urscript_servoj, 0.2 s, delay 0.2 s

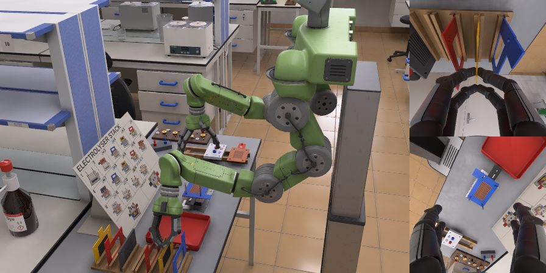R joints -19 -27 95 48 67 -156 51, 444 -74 235, 0 0 -100, 82 57 0, 126, tips 18 -74 147, 18 74 147, -18 74 147, -18 -74 146. L joints 4 -28 64 68 11 -124 34, 435 353 123, 0 53 -85, -100 -1 0, 0, tips 18 4 145, 18 -8 145, -18 -5 145, -18 5 146. Torso joints 828. Base. Camera -21 1324 1076, 26 -84 -48, -96 -28 -4
servoj([-0.3287, -0.4790, 1.6632, 0.8417, 1.1649, -2.7220, 0.8872]) # right
rq_move(0) # right
set_thumb([0.018, -0.074, 0.147]) # right
set_index([0.018, 0.074, 0.147]) # right
set_middle([-0.018, 0.074, 0.147]) # right
set_ring([-0.018, -0.074, 0.146]) # right
servoj([0.0632, -0.4884, 1.1163, 1.1807, 0.1905, -2.1619, 0.5854]) # left
rq_move(255) # left
set_thumb([0.018, 0.004, 0.145]) # left
set_index([0.018, -0.008, 0.145]) # left
set_middle([-0.018, -0.005, 0.145]) # left
set_ring([-0.018, 0.005, 0.146]) # left
set_torso([0.828])
set_base([0.000, 0.000, 0.0000])

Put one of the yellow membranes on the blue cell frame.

servoj([0.0497, -0.5087, 1.1971, 1.1944, 0.2353, -2.2741, 0.6253]) # left
rq_move(254) # left
set_thumb([0.018, -0.017, 0.132]) # left
set_index([0.018, 0.025, 0.125]) # left
set_middle([-0.018, 0.027, 0.124]) # left
set_ring([-0.018, -0.027, 0.124]) # left
set_base([0.000, 0.000, 0.0002])
